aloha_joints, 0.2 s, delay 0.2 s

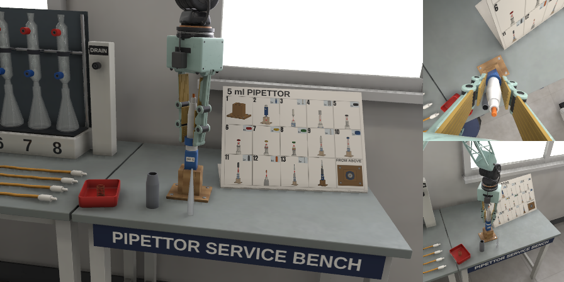R joints -36 46 99 -1 34 161, 685 468 167, 0 0 -100, 82 -57 1, 37. Torso joints 145. Base. Camera 834 -449 430, -10 95 -29, 99 12 5
[-0.624, 0.810, 1.731, -0.011, 0.599, 2.811, 0.21, 0.145, 0.000, 0.000, 0.000]

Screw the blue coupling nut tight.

[-0.623, 0.810, 1.731, -0.010, 0.598, 2.705, 0.27, 0.145, 0.000, 0.000, 0.000]
